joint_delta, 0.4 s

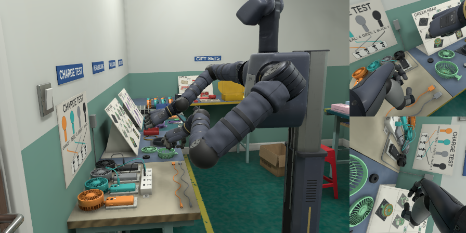R joints 90 71 -121 119 -5 -41 33, 563 -335 151, 66 -49 -57, 60 80 0, 7, tips 18 31 107, 18 63 108, 7 44 74, -10 40 66, -21 39 60. L joints 50 13 -85 115 7 -82 99, 427 -118 108, 10 -38 -92, -99 4 -12, 11, tips 17 -28 106, 18 -66 108, 6 -43 74, -10 -40 66, -21 -39 60. Torso joints 709. Base. Camera 397 1113 521, 1 -98 -21, -100 -1 -3

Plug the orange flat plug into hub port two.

R500500500500500500500499t500500500i500500500m500500500r500500499l501500500 L426462501402447577600499t500500500i499500500m500500500r500500500l500499500 B500500500
